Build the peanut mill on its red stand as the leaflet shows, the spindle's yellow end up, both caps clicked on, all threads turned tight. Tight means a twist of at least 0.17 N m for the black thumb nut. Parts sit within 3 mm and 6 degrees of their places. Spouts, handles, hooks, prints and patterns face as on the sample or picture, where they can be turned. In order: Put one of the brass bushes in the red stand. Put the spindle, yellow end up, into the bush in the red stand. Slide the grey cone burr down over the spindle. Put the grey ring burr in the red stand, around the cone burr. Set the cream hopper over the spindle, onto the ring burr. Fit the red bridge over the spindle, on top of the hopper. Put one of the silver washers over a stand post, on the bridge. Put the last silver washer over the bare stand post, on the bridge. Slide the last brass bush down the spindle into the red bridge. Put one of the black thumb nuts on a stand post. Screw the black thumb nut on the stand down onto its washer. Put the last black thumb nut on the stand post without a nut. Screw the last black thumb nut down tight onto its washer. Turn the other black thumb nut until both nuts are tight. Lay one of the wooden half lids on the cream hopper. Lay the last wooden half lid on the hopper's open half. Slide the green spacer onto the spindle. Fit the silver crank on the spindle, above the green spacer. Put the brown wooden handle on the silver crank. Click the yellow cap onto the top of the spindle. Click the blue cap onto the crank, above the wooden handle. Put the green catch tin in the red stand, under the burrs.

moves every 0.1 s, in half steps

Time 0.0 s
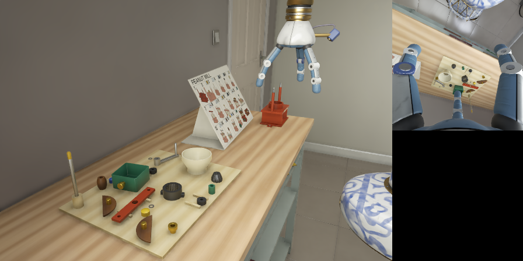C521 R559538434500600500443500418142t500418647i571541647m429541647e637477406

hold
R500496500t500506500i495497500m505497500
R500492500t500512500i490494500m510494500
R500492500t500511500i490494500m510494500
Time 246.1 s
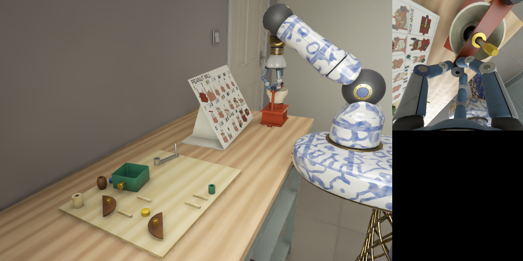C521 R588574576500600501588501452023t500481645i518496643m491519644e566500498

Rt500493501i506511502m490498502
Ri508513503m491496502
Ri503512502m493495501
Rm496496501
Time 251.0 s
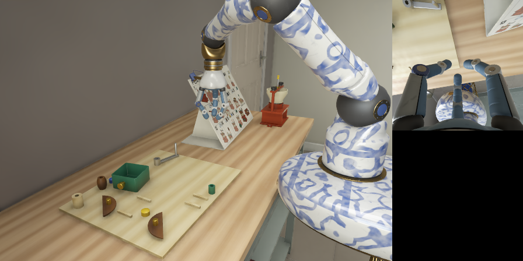C521 R509574476500600500595500532028t500478646i519511646m481511647e538490402

R423514426500468500500
R422516428499468502500e494516466
R422516428499468502500e490520469
R423516426499470502500e490520475
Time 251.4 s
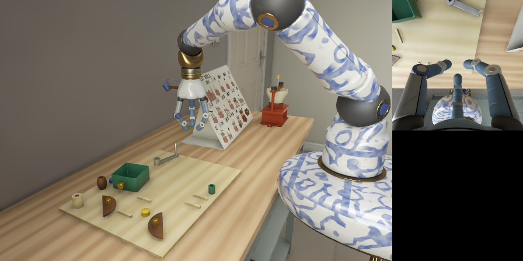C521 R492577460500600501584499555028t500478646i519511646m481511647e537494394

R421518426499468502500e489522479
R422518428499468502500e485526484
R420518428500468500500
R420518429500468500500
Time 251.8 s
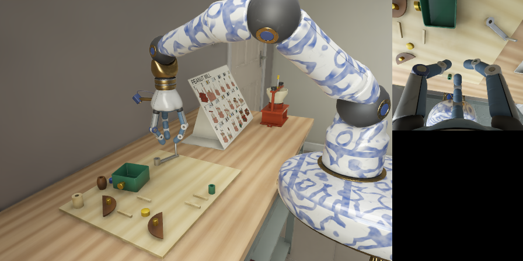C521 R474581443500600501568499573028t500478646i519511646m481511647e533500390

R419520431499468502500
R421522432497470501500
R419524431497468501500
R419528436499468502500e467556507
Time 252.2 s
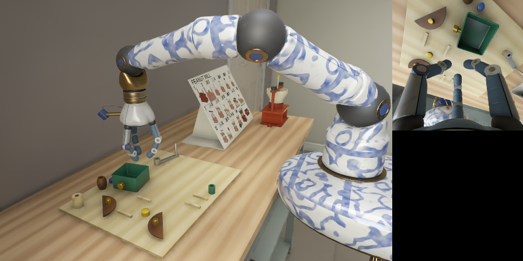C521 R459586429501600500551499586028t500478646i519511646m481511647e527509391

R421530437499470504500e466562511
R426534440499472504500
R437538451499474502500
R456542469499480502500
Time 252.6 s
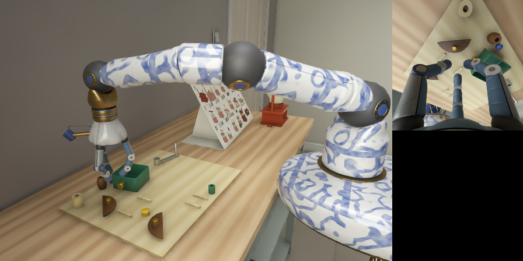C521 R441594414501600500528500596028t500478646i519511646m481511647e519523395

R474540484499486502500
R489532496
R497522501
R501512503
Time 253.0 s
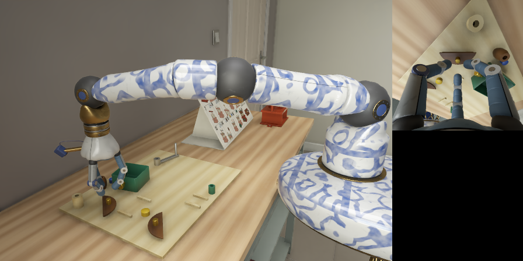C521 R438602412500600500522500598028t500478646i519511646m481511647e517530397

hold
hold
hold
R500500500
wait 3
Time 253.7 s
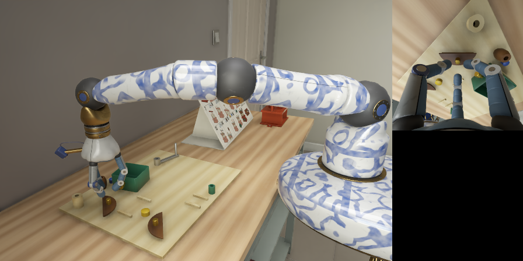C521 R438602412500600500522500598028t500478646i519511646m481511647e517530397

R502510501
R502524501500498500500
R502534501
R502536501
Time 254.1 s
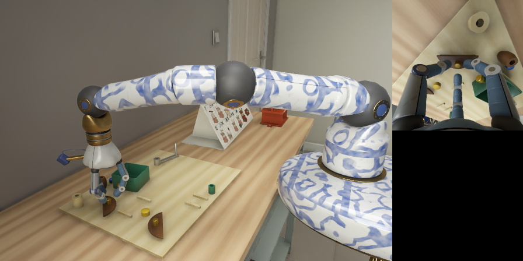C521 R438608412500600500521500598028t500478646i519511646m481511647e517531396

R500530500
R500518500
R500508500
hold
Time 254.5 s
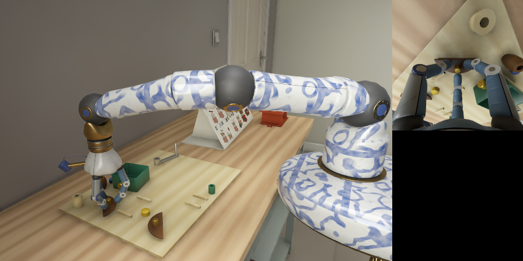C521 R438612412500600500521500598028t500478646i519511646m481511647e517533396

hold
Rt500502500i498499500m503498500
Rt500504500i496498500m505497500
Rt500504500
Rt500504500i496498500m500500499
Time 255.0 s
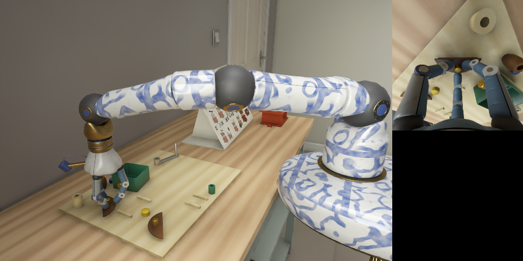C521 R438612412500600500521500598022t500481646i516509646m484510647e517533396

Rt500504500i496498500
Rt500504500
Rt500504500i496498500
Rt500504500i496498500
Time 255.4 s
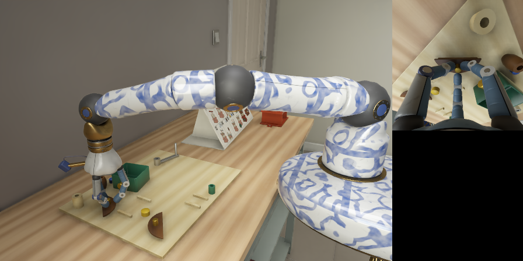C521 R438612412500600500521500598016t500486646i512507647m483510646e517533396

Rt500504500i498499500
Rt500502499i497498498m503498499
Rt500505496i492495495m508495496
Rt500509495i487492492m512493494
R500498500t500507496i491493494m508495496
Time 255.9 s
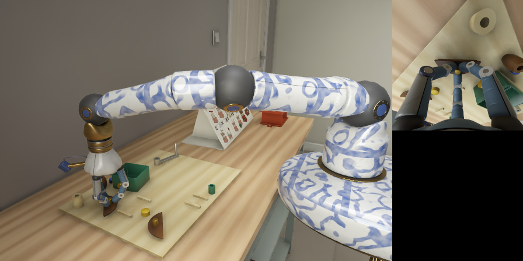C521 R438612412500600500521500598009t500489645i509506645m486508645e517533396

R500490500i493495496
R500480500m508496496
R500464500
R502452501t500506497i492495495
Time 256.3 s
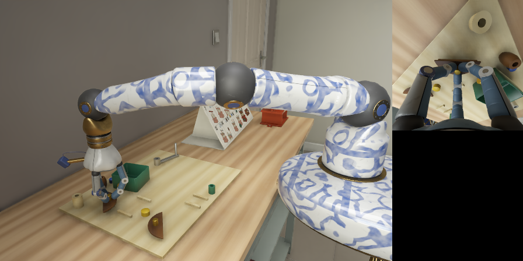C521 R438607412500600500521500598008t500489645i509505645m487508644e517531396

R502456501m509495496
R500468500t500507497
R499484502i491494495m509495495
hold
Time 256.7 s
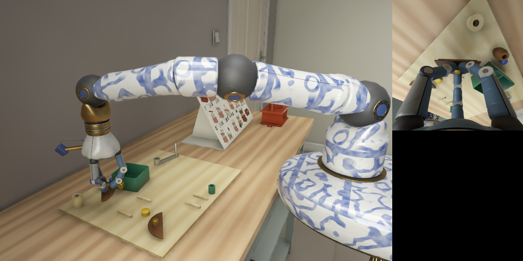C521 R438600412500600500521500598008t500489645i509505645m487508645e518528397

hold
hold
R500484500
R500470500
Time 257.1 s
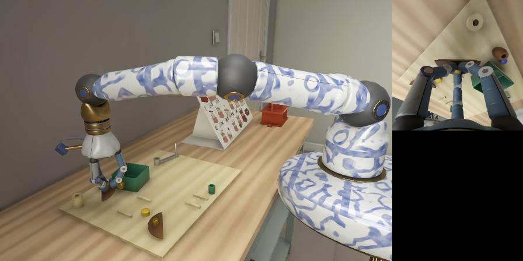C521 R438599412500600500521500598008t500489645i509505645m487507644e518527397

R502466501
R502468501
R500478500
hold
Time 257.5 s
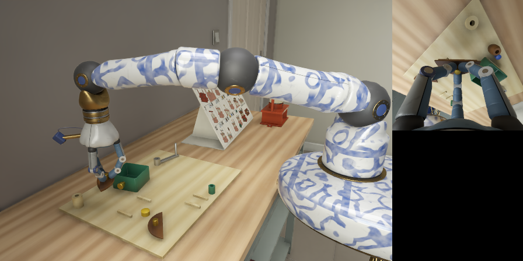C521 R438593412500600500521500598008t500489645i509505645m487507644e518525398

hold
hold
B500496500
B500486500
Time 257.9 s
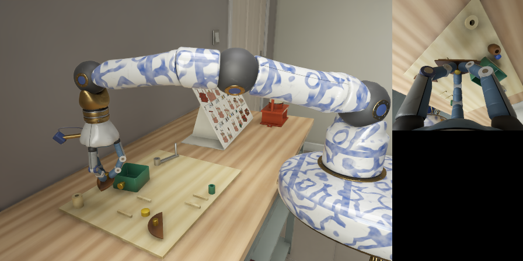C521 R438593412500600500521500598008t500489645i509505645m487507644e518525398

B500471500
B500459500
B500451500
B501448500
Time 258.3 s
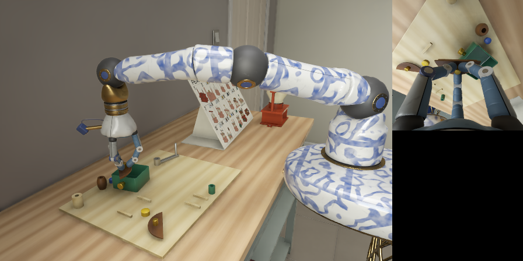C521 R448593429500600500521500598008t500489645i509505645m487507644e527525413

B501450500
Rt500507496i492495495m509494495 B500457500
B500468500
B500483500
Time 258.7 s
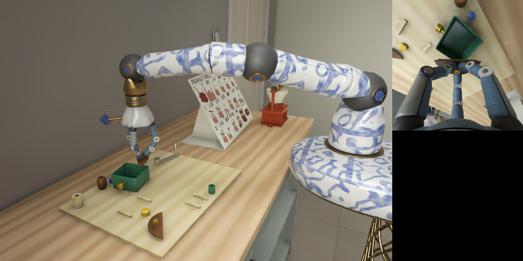C521 R456593444500600500521500598008t500489645i509505645m487507644e536525429

hold
Rt500504498i496497498m505496497
hold
hold
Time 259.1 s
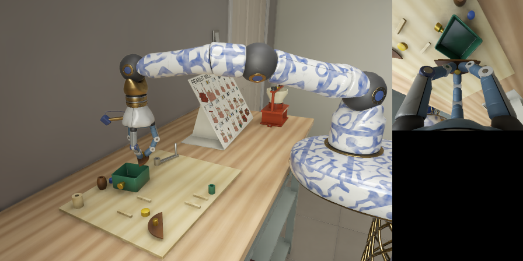C521 R456593444500600500521500598009t500489645i509505645m486507644e536525430

hold
hold
R503490503
R510480508500502500500
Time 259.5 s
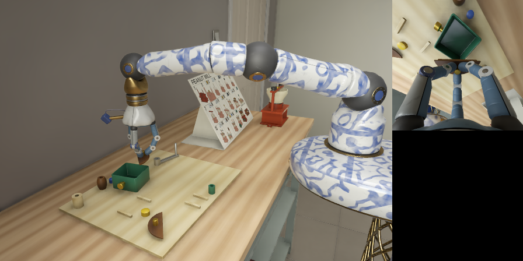C521 R456592445500600500521500598009t500489645i509505645m486507644e537524430

R525470520500506500500
R541462534500508500500
R559456548500508500500t500505498i495497497m507496497
R570456558501510498500t500506497i494496496m508495496
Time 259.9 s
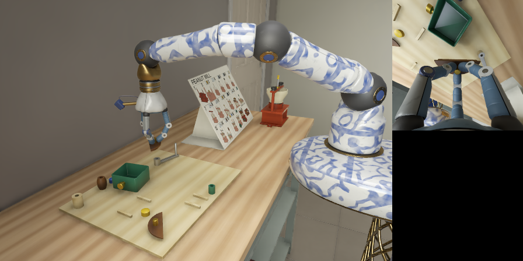C521 R467583453499600500527501596009t500489645i509505645m487507644e542512426

R576458565501512498500t500507497i492495496m509495495
R579462568501512498500t500508496i492495495m510494494e539442493
R579464568501512498500e537450499
R579466568501512498500e536452507
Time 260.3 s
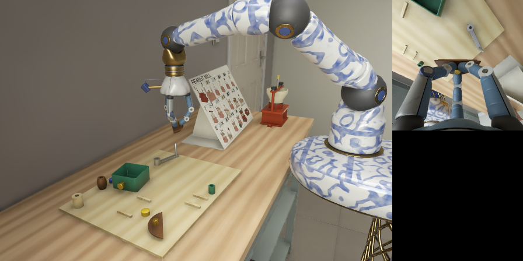C521 R484575468499600500536501593008t500489645i509505645m487507644e551499425

R579468570501512498500e534454513
R577470569501512498500e530458516
R578470572501512498500e529462519
R578470572501510498500e528468521
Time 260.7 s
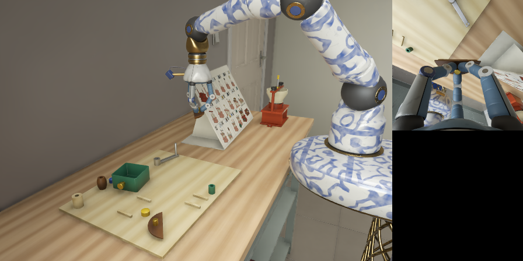C521 R501568483499600499544501590008t500489645i509505645m487507644e559489429

R578472572501510498500e528470523
R577474574501512498500e524472526
R577474574501512498500e521476529
R577474574501512498500e520478531
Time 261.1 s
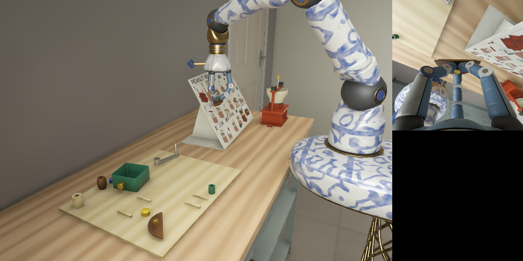C521 R518562499499600499551501586008t500489645i509505645m487507644e565482434

R577476574501512498500e518482532
R577478574501512498500e515486533
R575478573501512498500e512488536
R575480573500512500500t500506497i494497497m507495496e511490538
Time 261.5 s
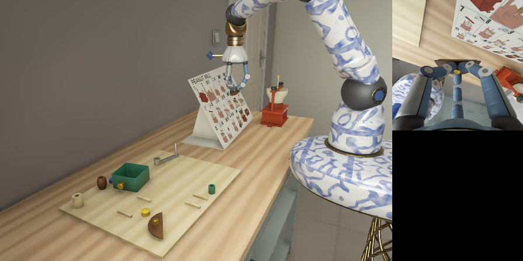C521 R535558515500600499559501581008t500489645i509505645m487507644e569478442

R576480575502512501500t500505498i496498498m506496497
R576480577501510498500
R573482574501510498500
R573484574503512499500
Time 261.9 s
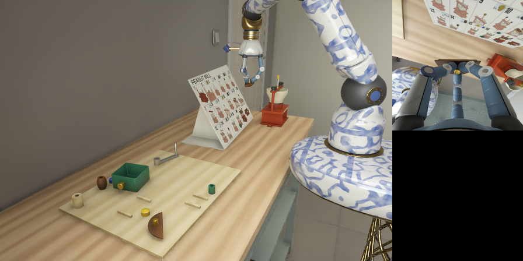C521 R552554532500600499566501576009t500489646i510505645m487507644e571477453

R576482575503512499500
R576484577500512500500e497512561
R574488577500512500500
R573490578503512499500
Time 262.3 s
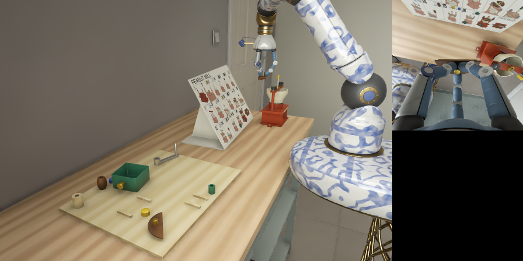C521 R567551547500600499572501570009t500489646i510505645m487507644e571479466

R573490578503510499500
R573492578500510500500
R575494579500512500500
R575498579503512499500t500506497i495497497m507495496e519534580
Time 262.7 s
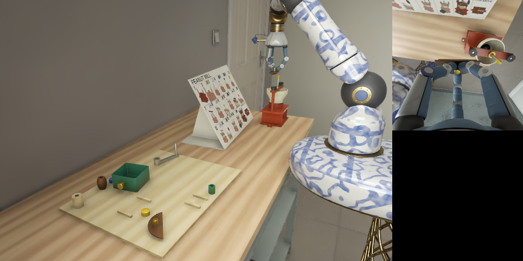C521 R585549566500600499578501563009t500489646i510505645m487507644e575485484

R571504578503512499500t500507496i493496496m509494495e524538579
R569512577502512501500t500508496i492495496m510493494e534542581
R565524571502510501500e535542573
R553536558502508501500
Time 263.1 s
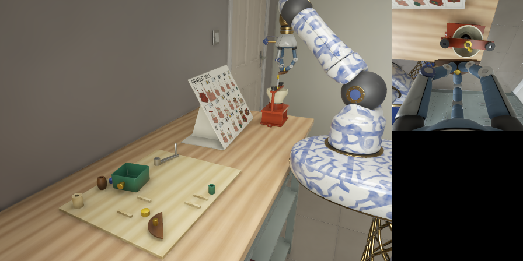C521 R599552581500600499582501557008t500489645i509505645m487507644e582494502

R531548537503508499500
R515558518503506499500
R502560505
R500558500
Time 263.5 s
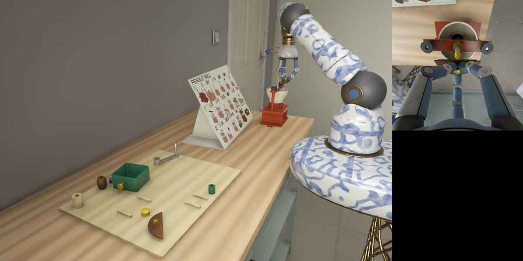C521 R603564586500600499585500553008t500489645i509505645m487507644e583499507

R500544500
R500524500
R500510500t500506497i494497497m508495495
Rt500504498i497498498m506496497
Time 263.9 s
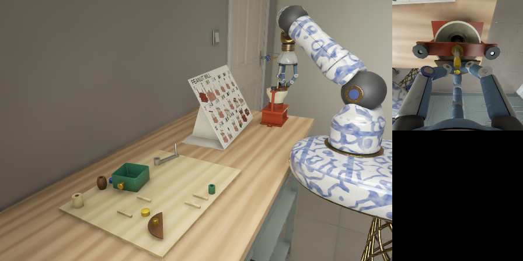C521 R603571586500600500585500553008t500489645i509505645m487507644e582501508

R498500499
Ri496498498
hold
hold
R498502499502500501500
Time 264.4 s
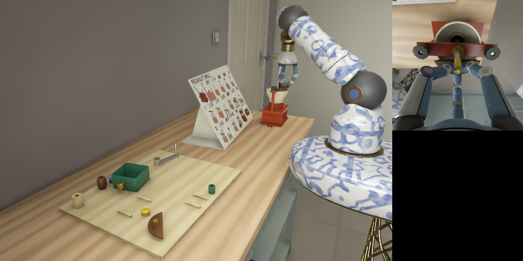C521 R603571586500600500585500553009t500489645i510505646m487507644e581501508

R497504497504502501500
R499506497
R500508500
R497508503
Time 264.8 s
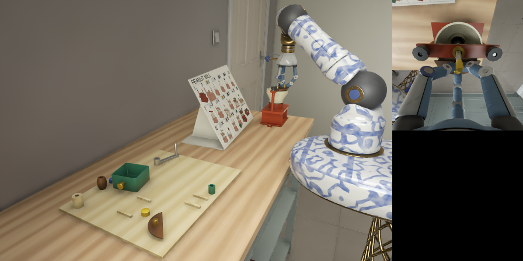C521 R603573586499600502585500553009t500489645i510505646m487507644e581500507

R492504505
R492504504
R500506500
hold
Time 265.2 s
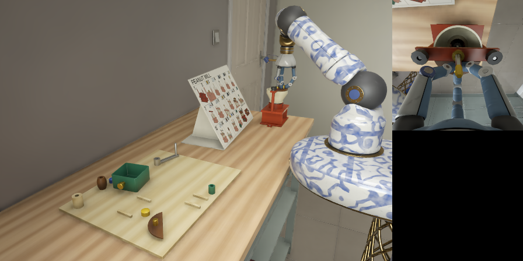C521 R602574587499600502585500553009t500489645i510505646m487507644e580501507

R501504498
hold
hold
hold
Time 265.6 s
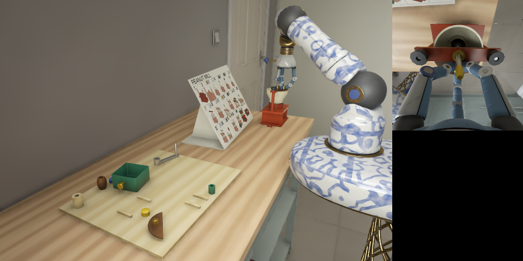C521 R602575586499600502585500553009t500489645i510505646m487507644e580501507

Rt500502499i498499499m503498498
Rt500501500i499500500m501500500
Rt500499500i501501500m499500500
Rt500498500i502501500m499501500
Rt500497500i502501500m498501500
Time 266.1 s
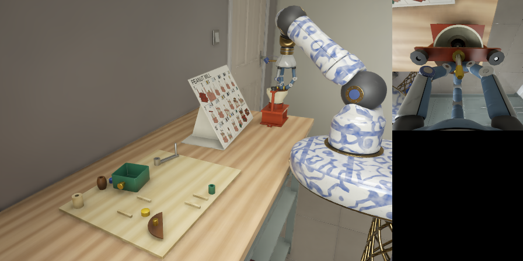C521 R602575586499600502585500553012t500487646i511506646m485508645e580501507

Rt500497500i503501500m498501500
Rt500492500i508504500m494504500
Rt500492500i507504500m495503501
Rt500494501i506504501
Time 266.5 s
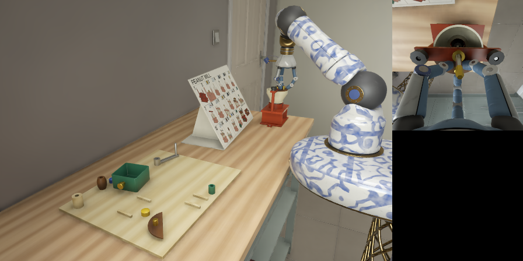C521 R602575586499600502585500553024t500481645i517509646m481511645e580501507

R500500500t500496501m500500501
R500494500t500496501i503502501m500500501
R500482500
R500464500t500496501e503494497
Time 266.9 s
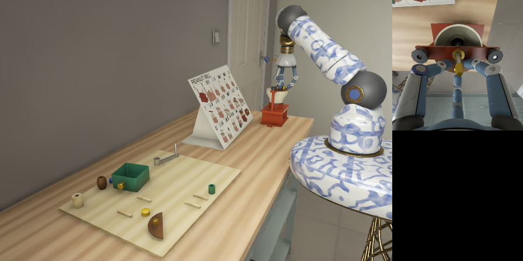C521 R602573586500600502585500553031t500477646i520512647m480512646e581501507

R500444500t500500501e506490496
R497436497500498500500t500501500i499500500
R493444491500496500500
R479458475500490500500t500503499i497498499m503499499
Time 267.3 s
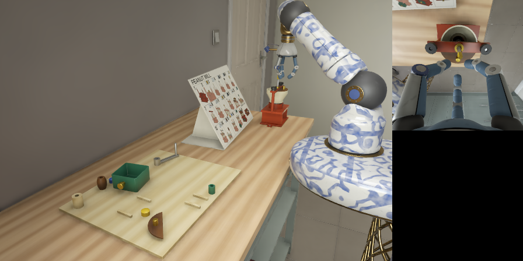C521 R601560585499600502584499554031t500477647i520512647m480512647e582497505

R461470451500484500500t500506498i493496497m507496497
R442478427500480500500t500502499i497498499m503498499
R427488409498476499500t500499501i502501501m498501501e463454409
R419498402498474499500e466458402
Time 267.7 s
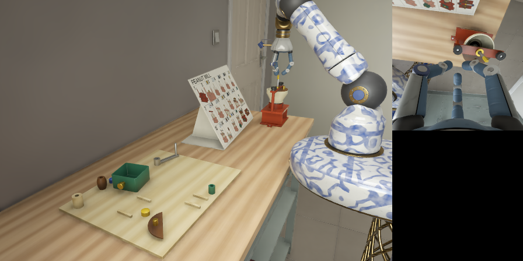C521 R589555571499600502575499566023t500480646i516510645m483510645e576487489

R416504398498472499500t500498501e478458400
R419506397496474499500e491462405
R417510396496474499500e498466408
R416512398498474499500e505472412
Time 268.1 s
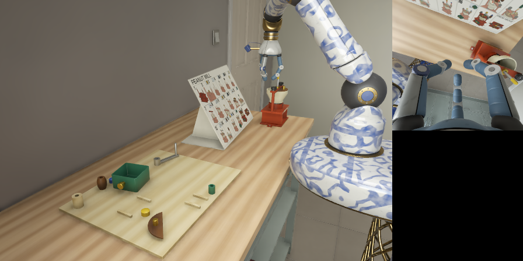C521 R571556549500600502561499579028t500478647i519511647m481511646e573479468

R417514396497474501500e512476417
R421514398497476501500
R421514396498476499500
R421516396498476499500
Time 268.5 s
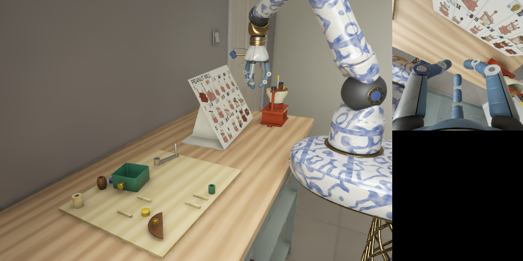C521 R553559526499600502544499590028t500478647i519511647m481511646e576474450

R424516395498476499500e512494445
R427516398498476499500
R426518396498476499500
R434516403497480501500
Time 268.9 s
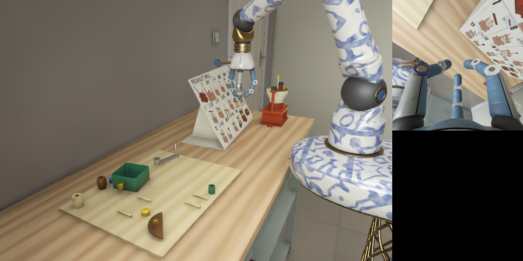C521 R536563503500600502527498596028t500478647i519511647m481511646e579473438

R444514415497482501500
R457512433497486501500
R469508452498490499500e496506477
R483504472500494500500e495506485
